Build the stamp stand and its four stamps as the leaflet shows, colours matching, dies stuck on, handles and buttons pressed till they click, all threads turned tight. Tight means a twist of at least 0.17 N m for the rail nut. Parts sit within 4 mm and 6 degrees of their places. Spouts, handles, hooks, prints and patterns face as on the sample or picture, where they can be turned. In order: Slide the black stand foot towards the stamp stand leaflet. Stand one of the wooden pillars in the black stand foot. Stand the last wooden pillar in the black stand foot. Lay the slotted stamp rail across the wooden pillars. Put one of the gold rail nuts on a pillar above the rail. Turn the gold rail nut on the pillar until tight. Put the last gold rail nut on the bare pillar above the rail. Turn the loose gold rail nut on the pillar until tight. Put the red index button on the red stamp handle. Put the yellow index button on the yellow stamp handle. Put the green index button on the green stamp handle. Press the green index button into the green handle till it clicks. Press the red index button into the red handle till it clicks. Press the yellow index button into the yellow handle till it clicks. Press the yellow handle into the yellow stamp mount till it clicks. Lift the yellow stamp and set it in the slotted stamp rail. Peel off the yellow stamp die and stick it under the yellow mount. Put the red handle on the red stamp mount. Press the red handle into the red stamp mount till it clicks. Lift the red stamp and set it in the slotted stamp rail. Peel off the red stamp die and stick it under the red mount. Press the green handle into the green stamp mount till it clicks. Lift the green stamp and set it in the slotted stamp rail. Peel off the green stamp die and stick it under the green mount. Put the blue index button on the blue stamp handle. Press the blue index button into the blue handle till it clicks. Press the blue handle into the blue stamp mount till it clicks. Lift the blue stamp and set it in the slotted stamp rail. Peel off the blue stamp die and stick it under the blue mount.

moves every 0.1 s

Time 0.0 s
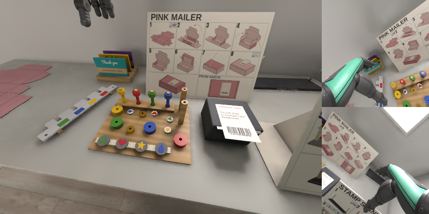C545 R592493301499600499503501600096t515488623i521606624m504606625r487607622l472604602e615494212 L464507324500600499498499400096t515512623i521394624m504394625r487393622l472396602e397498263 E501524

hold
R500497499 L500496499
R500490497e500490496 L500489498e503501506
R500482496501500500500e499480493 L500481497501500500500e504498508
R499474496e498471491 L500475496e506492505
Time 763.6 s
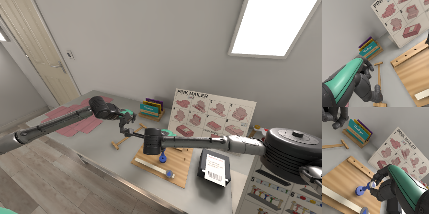C536 R499614326506600504537494593013t515532624i523561626m506559625r490543556l478542551e571560284 L456605349499600500463499407028t516483607i516423608m507456574r490460566l478461560e382558271 E509531

R500508499
hold
hold
hold
hold
R500503500
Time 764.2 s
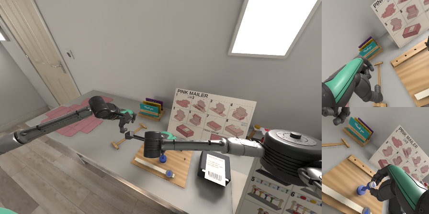C536 R499616325506600504537494593013t515532624i523561626m506559625r490543556l478542551e571561284 L456605349499600500463499407028t516483607i516423608m507456574r490460566l478461560e382558271 E509531

R501507500
R501508500
R502507501
R501507501
R501507500
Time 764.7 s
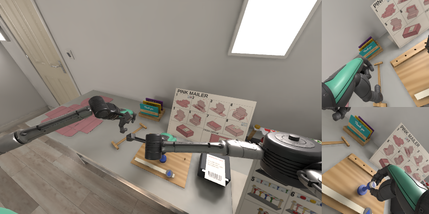C536 R500619326506600504537494593013t515532624i523561626m506559625r490543556l478542551e571562284 L456605349499600500463500407028t516483607i516423608m507456574r490460566l478461560e382558271 E509531

R500507499t503519494i498484494
hold
hold
R501509499
R501513499
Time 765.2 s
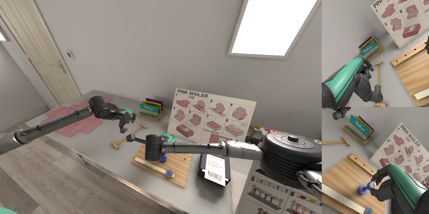C536 R500620326506600505537493593013t513532624i524561625m506559625r490543556l478542551e571563284 L456605349499600500463500407028t516483607i516423608m507456574r490460566l478461560e382558271 E509532

R501516499
R500516499
Rt504521493i498488496m500492496
R501515499
hold
hold
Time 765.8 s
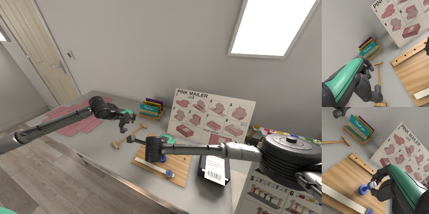C536 R499621327506600505537493593013t512532624i525561625m506559624r490543556l478542551e571564284 L456605349499600500463500407028t516483607i516423608m507456574r490460566l478461560e382558272 E509531

R501509500
R500503500
R500498500e500495501
R500494500
hold
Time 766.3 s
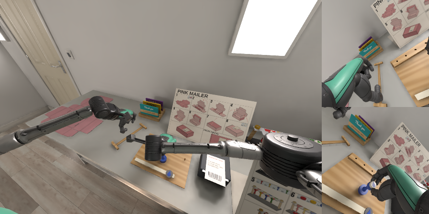C536 R500620326506600504537494593012t512533624i525561626m507560625r490543556l478542551e571563283 L456605349499600500463499407028t516483607i516423608m507456574r490460566l478461560e382558270 E509532

R499497499
hold
R500499500
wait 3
R500501500
R500503500
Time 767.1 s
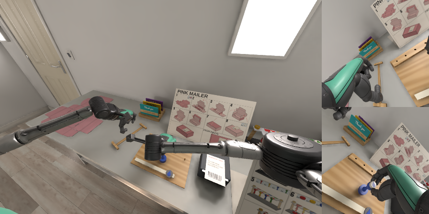C536 R500620326506600504537494593012t512533624i525561626m507560625r490543556l478542551e571562284 L456605349499600500463499407028t516483607i516423608m507456574r490460566l478461560e382558271 E509531

R500504500
R500504500
hold
hold
hold
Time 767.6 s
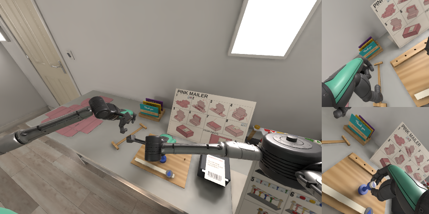C536 R499621326506600504537494593012t512533624i525561626m507560625r490543556l478542551e571563284 L456605349499600500463500407028t516483607i516423608m507456574r490460566l478461560e382558271 E509531

Rt506519493m499490495
hold
hold
hold
R500500500
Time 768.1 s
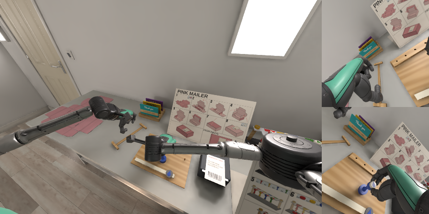C536 R499621326506600504537494593012t512533624i525561626m506560625r490543556l478542551e571563284 L456605349499600500463499407028t516483607i516423608m507456574r490460566l478461560e382558271 E509531

R501499500
hold
hold
hold
Rt502510497i498493498m500496498
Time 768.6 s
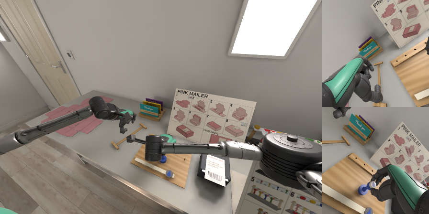C536 R500621326506600504537494593012t513533624i525561626m506559625r490543556l478542551e571563284 L456605349499600500463499407028t516483607i516423608m507456574r490460566l478461560e382558271 E509531

Rt499500500i500499500m500500501
Rt500499500i500501500m500501500
Rt500499500i500502500m500502500
Rt501498500i500502500m500503500
Rt501497500i500502500m500503500
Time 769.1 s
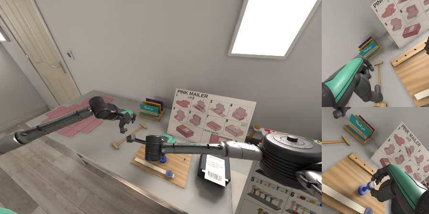C536 R500621326506600504537494593018t512530624i525564626m506562625r490543556l478542551e571563284 L456605349499600500463499407028t516483607i516423608m507456574r490460566l478461560e382558271 E509531

Rt502491500i499508499m500509500r500499504l500499503
Rt502491500i499508499m500509500
Rm500507500r500497504l501498506
Rt501498500r500499505l500499503
Rr500499505l500500503
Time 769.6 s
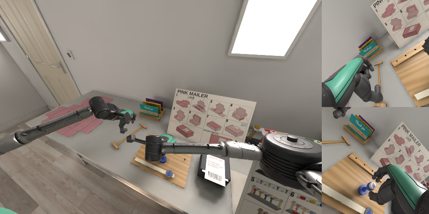C536 R500621326506600504537494593036t515521624i524572625m506572625r490540562l478540556e571563284 L456605349499600500463499407028t516483607i516423608m507456574r490460566l478461560e382558271 E509531

Rm500501500r500500504l500500502
hold
Rr500500501
Rr500500501l501500501
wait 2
R500500500500498500500l500499501
R499500500500496501500
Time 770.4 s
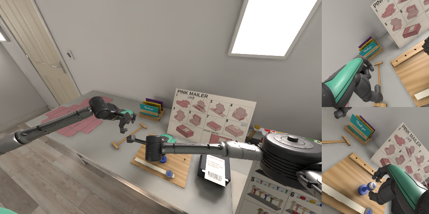C536 R500621326506600504535494593036t515521624i524572625m506572625r490540566l479539559e571563283 L456605349499600500463499407028t516483607i516423608m507456574r490460566l478461560e382558271 E509531

R499500500499493502500
R500500500498490502500
R500500500498489502500
R499500500498490502500
R499500500498493502500
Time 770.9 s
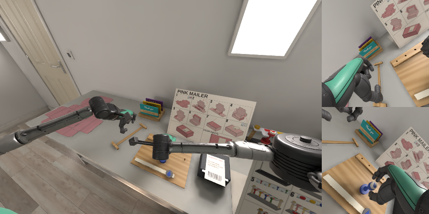C536 R499621326502600501519499598036t515521624i524572625m506572625r490540566l479539560e576562282 L456605349499600500463499407028t516483607i516423608m507456574r490460566l478461560e382558271 E509531

R500500500499496501500
hold
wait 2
Rt500504500i499496500m500495500
hold
Ri500496500m500495500
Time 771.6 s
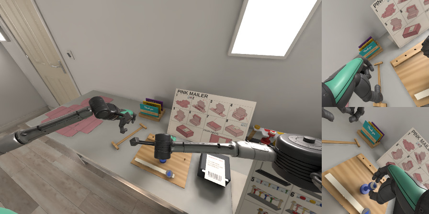C536 R499621326502600501517499599030t515524624i523570625m506569625r490540566l479539560e577562282 L456605349499600500463499407028t516483607i516423608m507456574r490460566l478461560e382558271 E509531

Rt500503500i500496500m500495500
Ri500496500m500495500
Rt500503500i500496500m500495500
Rt500503500i500496500m500495500
Rt500503500i500496500m500495500
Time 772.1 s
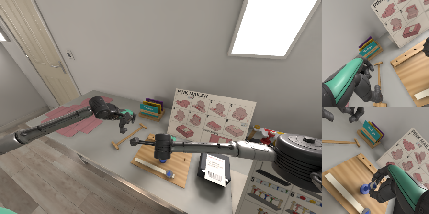C536 R499621326502600501517499599020t515528624i524564625m506562625r490540566l479539560e577562282 L456605349499600500463499407028t516483607i516423608m507456574r490460566l478461560e382558271 E509531

Rt500498500i500496500m500501500
Ri500496500
Rt500501500i500501500m500498499
Rt501510498i499498499m500494498r500500499l500500499
Rt501515497i499496499m500492498r500500497l501500497
